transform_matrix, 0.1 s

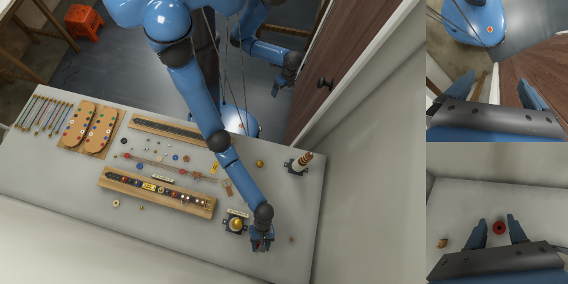R 750 -334 842, 48 -32 -82, -56 -83 0, 45. L 236 238 875, 0 0 -100, 0 100 0, 94. Base. Camera 607 -420 1953, -30 18 -94, 59 80 -4
right matrix: 0.678 -0.561 0.476 0.750 -0.458 -0.828 -0.324 -0.334 0.575 0.002 -0.818 0.842; gripper: 0.045
left matrix: -1.000 0.001 0.000 0.236 0.001 1.000 -0.003 0.238 0.000 -0.003 -1.000 0.875; gripper: 0.094
base: 0.000 0.000 0.000

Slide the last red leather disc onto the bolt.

right matrix: 0.678 -0.561 0.476 0.749 -0.458 -0.828 -0.324 -0.334 0.575 0.002 -0.818 0.834
left matrix: -1.000 0.001 0.000 0.236 0.001 1.000 -0.002 0.238 0.000 -0.002 -1.000 0.875
